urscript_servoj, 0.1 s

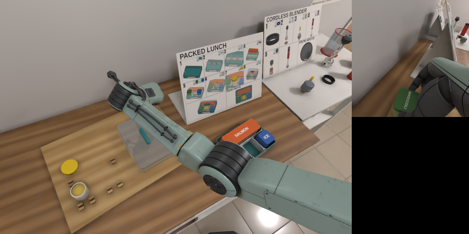R joints -47 51 43 -43 -84 116, 705 450 955, 37 21 -91, 50 -86 0, 29, tips 20 22 148, 20 88 150, 8 52 84, -13 48 74. Torso joints 685. Camera 142 408 1605, 58 -10 -80, -7 -99 8
servoj([-0.8220, 0.8826, 0.7485, -0.7494, -1.4653, 2.0323])
rq_move(191)
set_thumb([0.020, 0.022, 0.148])
set_index([0.020, 0.088, 0.150])
set_middle([0.008, 0.052, 0.084])
set_ring([-0.013, 0.048, 0.074])
set_torso([0.685])

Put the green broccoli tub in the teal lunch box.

servoj([-0.8235, 0.8828, 0.8434, -0.7454, -1.5374, 1.9678])
rq_move(224)
set_thumb([0.021, 0.042, 0.144])
set_index([0.023, 0.070, 0.146])
set_middle([0.008, 0.052, 0.080])
set_ring([-0.013, 0.048, 0.071])
